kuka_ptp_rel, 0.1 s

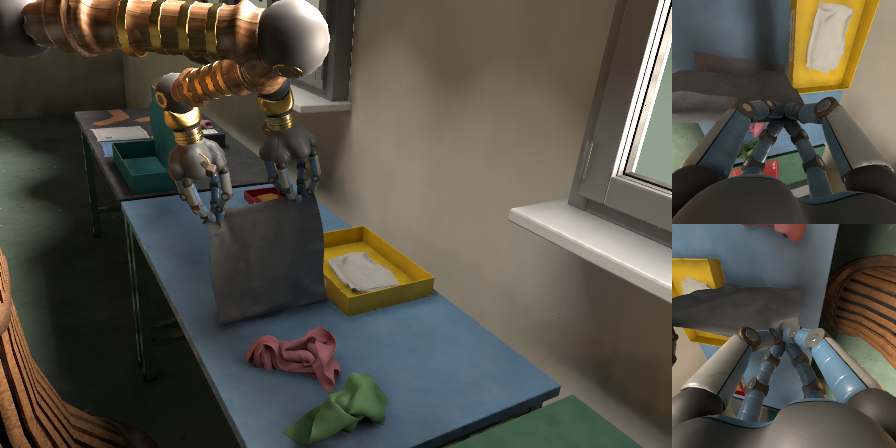R joints 43 93 -121 147 51 -76 -24, 424 -142 301, 24 0 -97, -70 69 -17, 8, tips 0 -13 181, 9 -1 179, 0 15 179, -12 3 180. L joints 7 78 -94 98 62 -88 -42, 633 -158 325, 27 0 -96, 67 72 19, 8, tips 0 15 176, 14 1 177, -1 -13 176, -12 -1 175. Torso joints 546. Base. Camera 84 -1303 808, 46 79 -40, 88 -47 6

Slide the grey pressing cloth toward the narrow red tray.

R: GRIP(0.0)
L: GRIP(0.0)
